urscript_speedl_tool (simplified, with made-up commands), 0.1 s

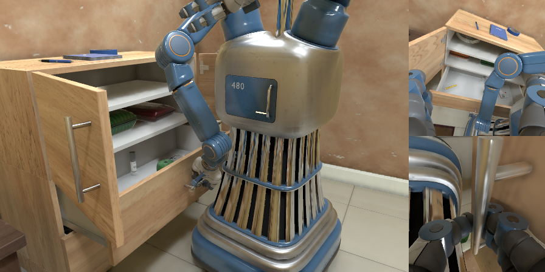R -10 503 962, -20 82 53, -74 -49 46, 0, tips 0 -11 115, 15 7 118, -16 14 119. L 9 -54 680, -77 32 55, 43 -37 82, 115, tips 0 72 116, 15 -71 117, -15 -71 117. Camera 877, 0 33 95, 100 1 0

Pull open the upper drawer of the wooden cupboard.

right: speedl(in_tool([-0.010, -0.031, -0.020, 0.06, 0.00, 0.01]), a=5)
right: rq_move(255)
right: set_thumb([0.000, 0.000, 0.000])
right: set_index([0.000, 0.000, 0.000])
right: set_middle([0.000, 0.000, 0.000])
left: speedl(in_tool([0.000, 0.000, 0.000, 0.00, 0.00, 0.00]), a=5)
left: rq_move(0)
left: set_thumb([0.000, 0.000, 0.000])
left: set_index([0.000, 0.000, 0.000])
left: set_middle([0.000, 0.000, 0.000])
